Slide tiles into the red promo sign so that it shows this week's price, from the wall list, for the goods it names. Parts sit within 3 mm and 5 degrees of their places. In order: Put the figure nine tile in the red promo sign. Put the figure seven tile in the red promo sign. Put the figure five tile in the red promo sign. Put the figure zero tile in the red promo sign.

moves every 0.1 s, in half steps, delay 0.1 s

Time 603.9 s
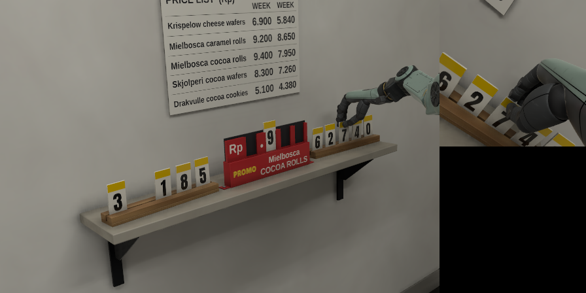C514 R601590654473591533444457571000t524564641i528580652m506581649r484601645e632549531

R500500500
R500488500
R500470500
R505446494
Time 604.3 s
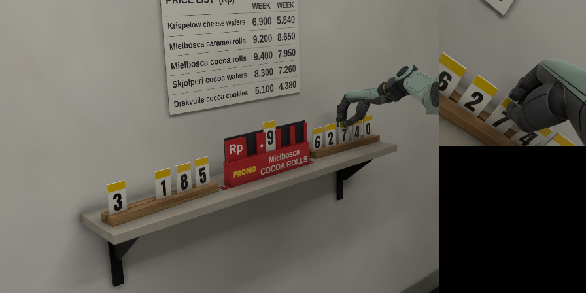C514 R601590654474591533444458571000t523565641i527580652m505582650r484601645e632550531

R513430482502500501500
R522424466505500504500
R526426451508500507500
R513434437509500508500
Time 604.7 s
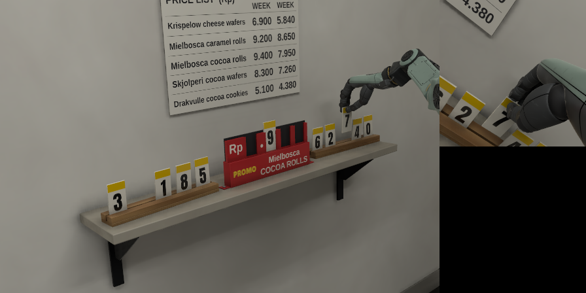C514 R604576650473590535445456571000t523565641i527580652m505583650r484601645e633551527

R488440426511498509500
R459458422512498510500
R438476422512498510500
R427486423512498510500
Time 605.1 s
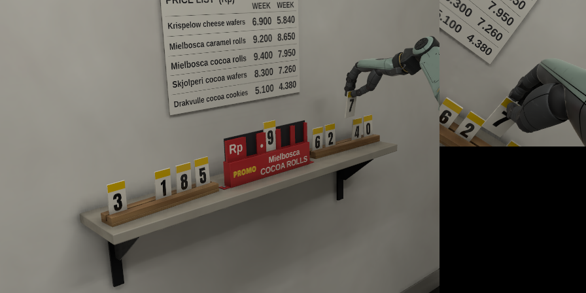C514 R602563635467584542448446566000t523565641i527580652m505583650r484601645e631554512

R424490426512498510500
R424492429511498509500
R421494429508498507500
R420494433
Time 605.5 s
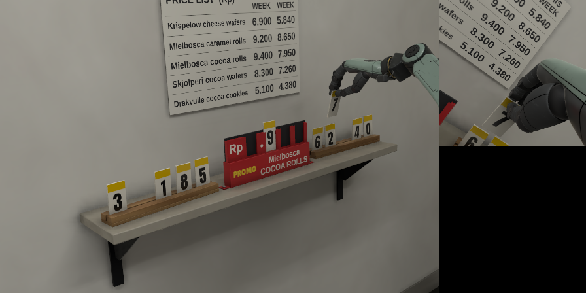C514 R585560619461578549451438561000t523565641i527580652m505583650r484601645e630555492

R418492436499498502500
R418492442496498499500
R420494446494498495500
R420494449492498493500
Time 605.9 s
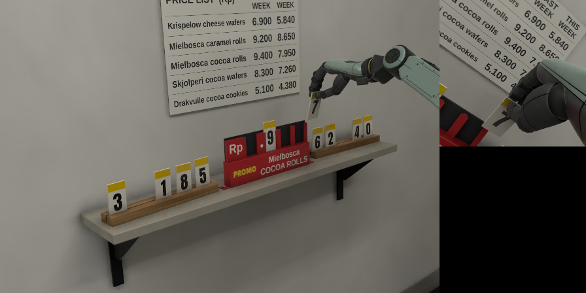C514 R567559605461578549451438561000t523565641i527580652m505583650r484601645e634554483

R421496450491498495500
R423496454491498495500
R425496456490498494500
R428496458488498492500
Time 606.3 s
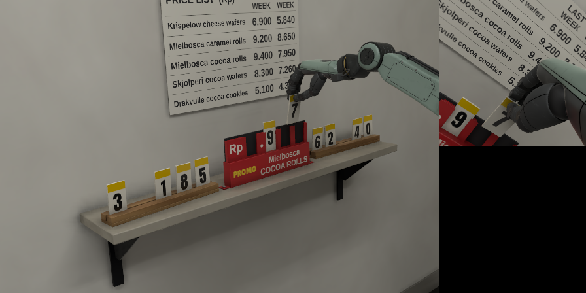C514 R550558594465583544448444564000t523565641i527580652m505583650r484601645e637555486

R429498460488498492500
R431498461488498492500
R432498462491498492500
R434500466491498492500
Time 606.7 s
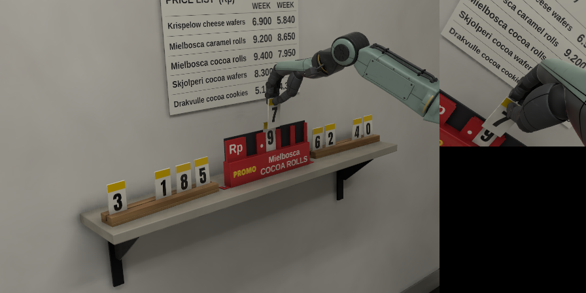C514 R535557585470588537444453568000t523565641i527580652m505583650r484601645e632555494

R439500473490498494500
R454502492493498496500
R471504506494500498500
R488502508
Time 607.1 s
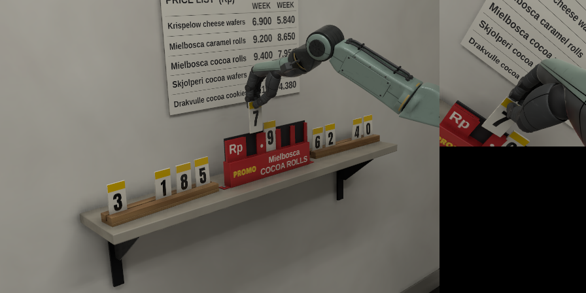C514 R522558579474592531442460570000t523565641i527580652m505583650r484601645e623555501

hold
hold
hold
R495504503503502503500
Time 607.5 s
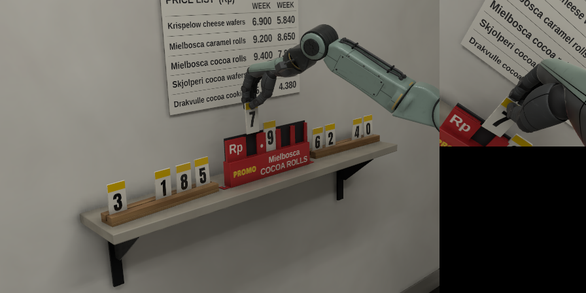C514 R520558580475592530441461571000t523565641i527580652m505583650r484601645e621555502

R489508506505506504500
R492506506
R495502506
R499504504
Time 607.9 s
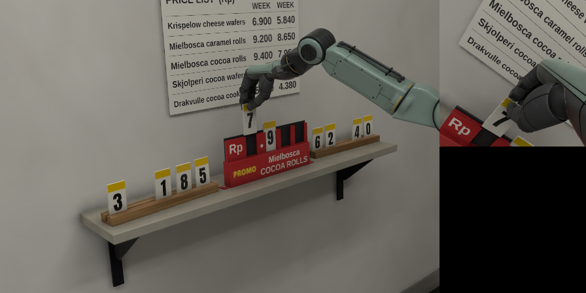C514 R519559581474591532444459572000t523565641i527580652m505583650r484601645e621555502

R499508502
R500510500
R500508500
R500504500
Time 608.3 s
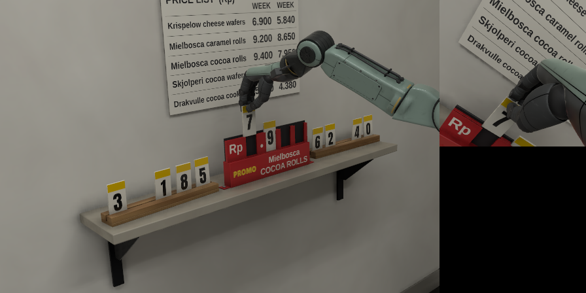C514 R518561582474591532444459572000t523565641i527580652m505583650r484601645e621555502

hold
hold
R501512498
R501524498
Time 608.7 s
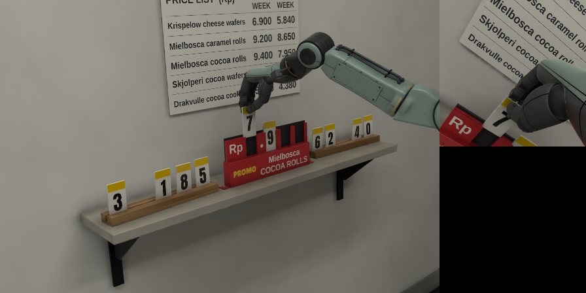C514 R518561582474591532444459572000t523565641i527580652m505583650r484601645e621555502

R500536500
R500542500
R500540500
R500532500
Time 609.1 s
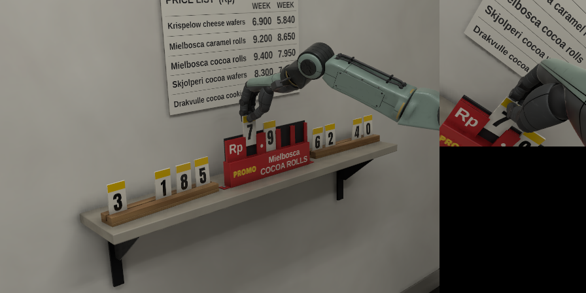C514 R518569582474591532444459572000t523565641i527580652m505583650r484601645e623555501

R500524500
R500516500
R503510500
hold
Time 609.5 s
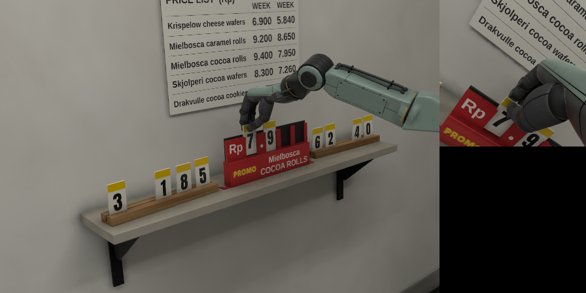C514 R518574582474591532444459572000t523565641i527580652m505583650r484601645e624555500

R500500500
hold
Rt501502498i500509500m500509500
Rt502503498i500513501m500511500
